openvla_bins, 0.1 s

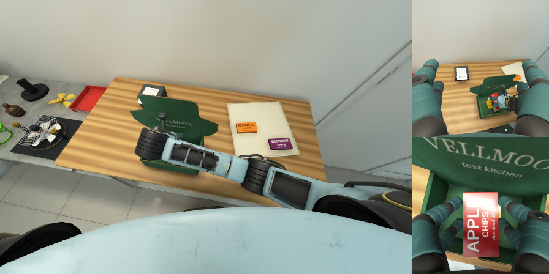R -138 15 594, -2 -1 100, 100 -3 2, 48, tips 19 -32 131, 19 32 131, -19 33 131, -19 -33 131. L -347 -147 181, 40 -53 75, 92 27 -30, 112, tips 19 66 131, 19 -66 131, -19 -66 131, -19 66 131. Base. Head -5 60. Camera 647, 0 -49 -87

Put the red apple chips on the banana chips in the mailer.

128 132 138 128 128 128 112 128 128 128 128 128 128 128 128 128 128 128 128 128 128 128 128 128 128 255 128 128 128 128 128 128 128 128 128 128 128 128 128 128 128 128 128
